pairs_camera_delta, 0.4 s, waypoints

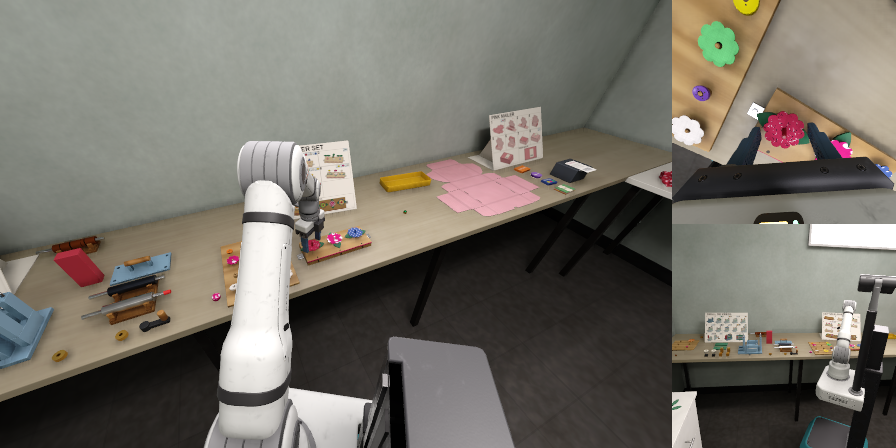R -87 68 926, 0 78 63, 51 -54 67, 66. Base. Head -82 39. Camera 684, 0 -77 -63

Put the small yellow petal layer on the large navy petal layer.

position x=-44 y=-3 z=-62 rotation rx=+0.1 ry=-2.1 rz=-1.7 grip=-8
